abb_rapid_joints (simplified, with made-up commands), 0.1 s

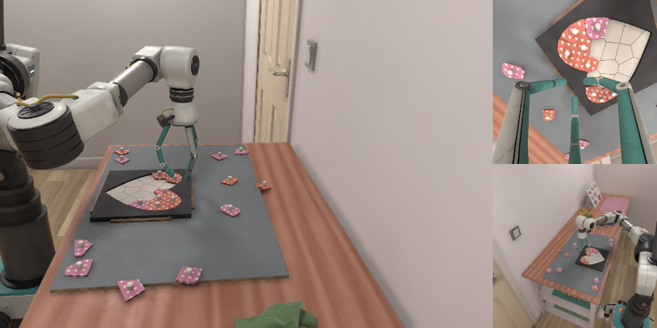R joints 98 56 -75 123 97 -102 -50, 540 -223 71, -2 1 -100, -45 89 2, 41, tips 0 -27 200, 23 13 199, -23 13 199. Torso joints 209. Base. Camera 568 -1174 535, 14 90 -42, 99 -13 4
MoveAbsJ [98.1,55.7,-75.3,122.6,96.8,-101.8,-49.6], v10, fine, tool0;
g_MoveTo 40.7;
Set_thumb [0.0,-26.8,199.5];
Set_index [23.2,13.0,199.4];
Set_middle [-23.2,13.4,199.1];
Set_torso [209.0];
Set_base [0.0,0.0,0.0];

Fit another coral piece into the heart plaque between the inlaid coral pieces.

MoveAbsJ [99.7,46.5,-77.7,109.6,93.6,-101.5,-53.6], v600, fine, tool0;
g_MoveTo 42.1;
Set_thumb [0.0,-26.7,199.6];
Set_index [24.0,14.0,199.4];
Set_middle [-23.2,13.6,199.3];
